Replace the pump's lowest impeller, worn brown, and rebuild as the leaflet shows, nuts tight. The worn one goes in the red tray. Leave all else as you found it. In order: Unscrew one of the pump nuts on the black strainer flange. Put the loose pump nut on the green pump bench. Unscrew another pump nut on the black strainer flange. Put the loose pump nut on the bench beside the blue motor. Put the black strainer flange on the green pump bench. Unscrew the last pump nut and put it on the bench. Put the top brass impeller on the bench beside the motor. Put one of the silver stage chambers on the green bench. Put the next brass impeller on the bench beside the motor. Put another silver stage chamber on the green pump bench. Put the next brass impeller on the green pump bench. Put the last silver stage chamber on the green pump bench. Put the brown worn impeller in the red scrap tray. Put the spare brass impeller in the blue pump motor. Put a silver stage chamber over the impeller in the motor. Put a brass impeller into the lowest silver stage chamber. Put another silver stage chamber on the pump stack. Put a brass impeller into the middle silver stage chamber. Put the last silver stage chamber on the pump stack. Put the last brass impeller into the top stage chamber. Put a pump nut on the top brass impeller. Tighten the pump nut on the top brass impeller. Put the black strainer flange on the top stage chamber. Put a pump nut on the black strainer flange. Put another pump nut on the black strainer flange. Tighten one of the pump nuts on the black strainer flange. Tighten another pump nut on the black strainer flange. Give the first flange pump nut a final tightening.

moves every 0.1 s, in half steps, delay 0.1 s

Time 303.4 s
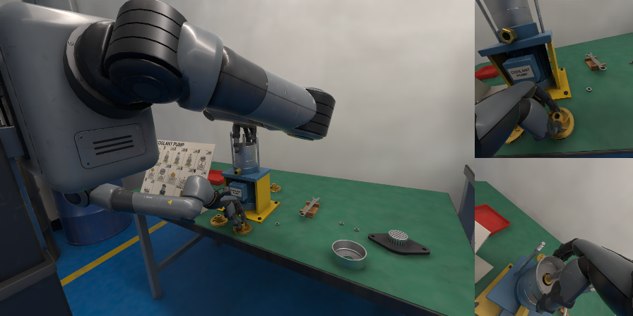C516 R503549461500600500557500582080t517497623i528592625m506594625r487540566e533512362 L494607421540591488470500404005t517469623i525440625m506455563r486457556e378559408

Rt500510502i500496501m500501500r500500498 Lt505486496i499515494
Rt500518502i500495501m500501500r500500497
Ri500494501m500496500
Ri499492500m500495500r500500497
Rr500500497
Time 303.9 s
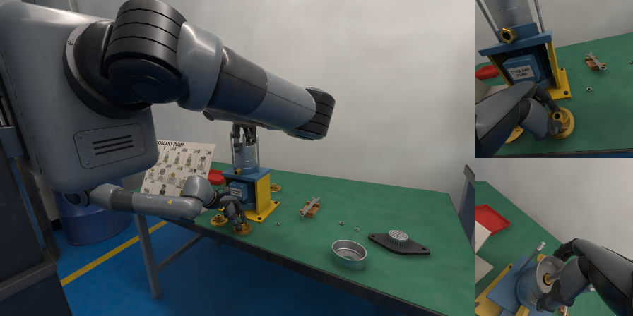C516 R503548461500600500557500582078t517498624i528592625m506593625r487540564e533512362 L494607421540591488470500404005t518470624i525440625m506455563r486457556e378559408

hold
Rr500500497
hold
Lt503486496
Rr500501498
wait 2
Rr500501499 L500500500
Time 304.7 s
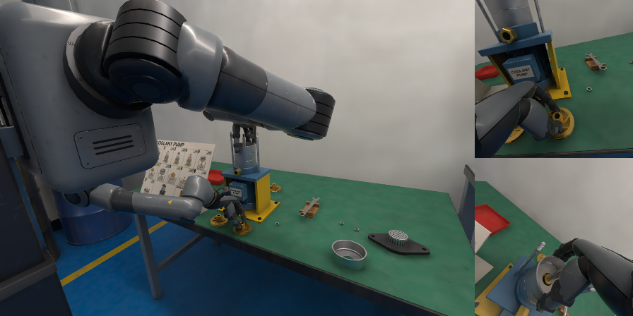C516 R503548461500600500557500582078t517498624i528592625m506593625r487541558e533512362 L494607421540591488470500404005t517470624i525440625m506455563r486457556e378559408

hold
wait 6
R502474501 Lt502490497i499511496
R502446501 Lt501497499i500503499
R500424500 L500502500t500501500i500499500
R499414497 Lt500501500i500498500
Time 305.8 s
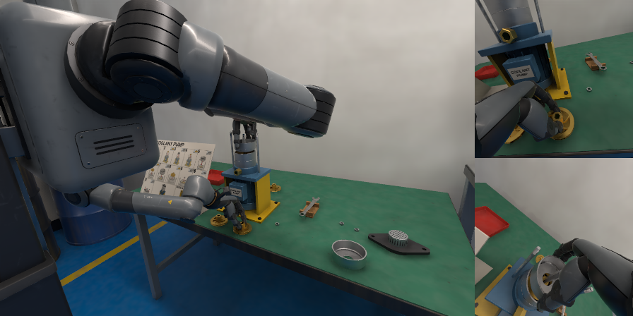C516 R503543461500600500557500582078t516498624i528592625m506593625r487542557e533510362 L494607421539591488470500404006t517470623i525440625m506455563r486457556e378559408

R503414495500498500500t502513501r500501499 L500504500t500502500i500498500
R510422487e513464498 L500500500t500503500i500498500
R533448462500496500500e525478464 L500478500t500505500i500495500m500501502r500501502
R555474433500496500500e536492426 L499452494m500500506r500501505
R567490417500496500500e538496404 L489428479t500501500m500500506r500501505
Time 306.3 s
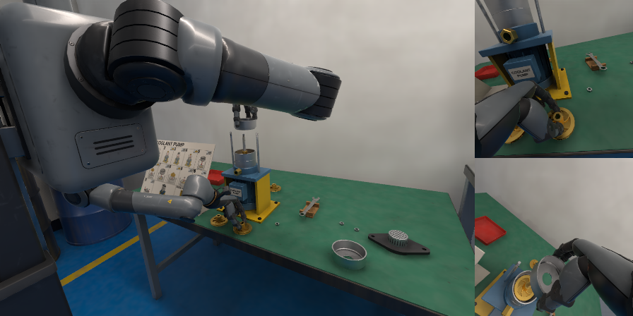C516 R506524458500600500555500583078t517498624i528592624m506593625r486543556e536502361 L494606421540591487471500404011t517474623i525436625m506455564r486457557e377559408

R569496414500496500500 L479416466t500498500i500499500m500500506r500501505
R568498415499496502500 L473410460500506500500m500500505r500501505
R567500417499496502500 L472406462500516500500m500501505r500501505e485496502
R569500418498496499500 L483400478500532500500e490492531
R569500418498496499500 L498396496502546501500m500500502e503488556
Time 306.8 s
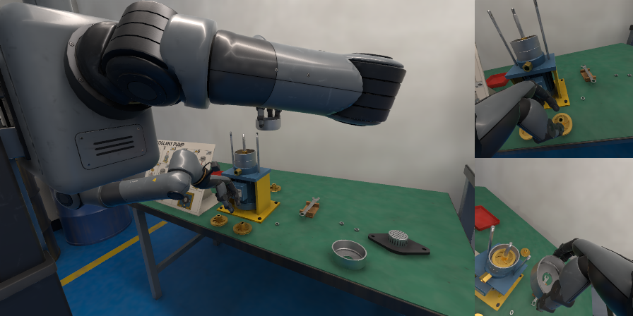C516 R525523435500600501552500585078t517498624i528592624m506593625r486543556e544501332 L489583413539591485465500406013t517474623i525433625m506456573r487459565e373559406

R569500418499496502500 L507394511500554500500e517482572
R569502418499496502500 L508394521499558502500
R569506418500496500500 L512394531499562502500
R567510421500496500500 L515402537500562500500
R552510438 L513426536500550500500
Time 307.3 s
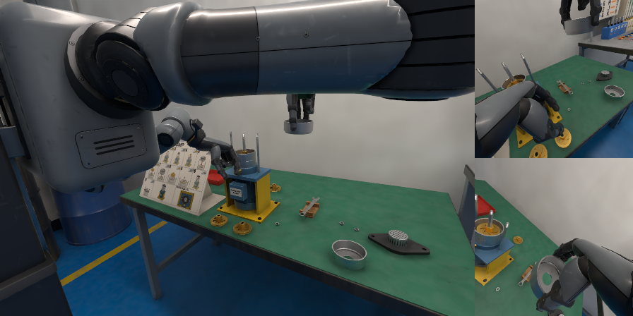C516 R545524412500600501548499588078t517498624i528592624m506593625r486543556e540490301 L489555416527591469425500434012t517473623i525433625m506456575r487460567e378554425

R535508458498498499500 L511452532500536500500
R527506467e475438473 L510464530498528499500
R526506469e472430476 L510468530498526499500
R526510465500498500500e475464475 L511466532500530500500
R539522451499496502500 L519458554499544502500
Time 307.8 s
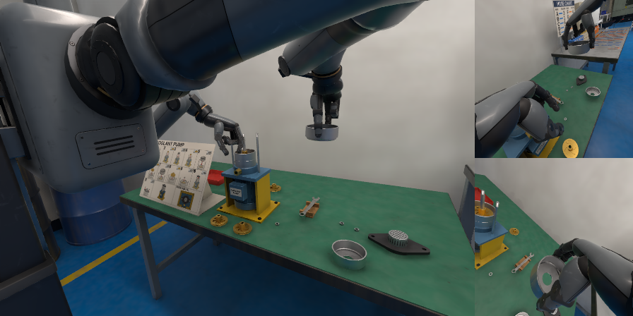C516 R556527400500600500546500589078t517498624i528592624m506593625r486543556e532473288 L492541424514591461406500466012t517473623i525433625m506456575r487460567e386547439

R556534431499494502500 L528450576499558502500
R567544426500494500500 L536452590500562500500
R564554427500494500500 L538462596498560499500
R555560433498494499500e476542474 L533474595498554499500
R548568438498494499500e481528481 L528482588499548497500
